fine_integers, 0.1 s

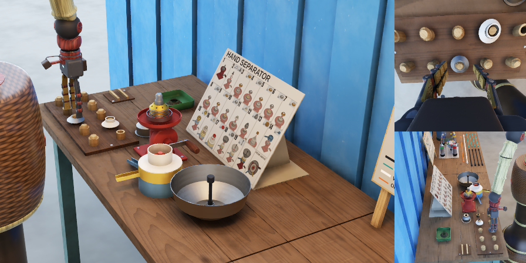R 400 401 57, 0 -1 -100, 4 -100 1, 72. Camera -122 -1538 956, 40 80 -45, 90 -44 1
40020,40069,5672,31332,664,-65,7170

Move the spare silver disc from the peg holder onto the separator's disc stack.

40037,40107,3620,31340,663,-39,7171
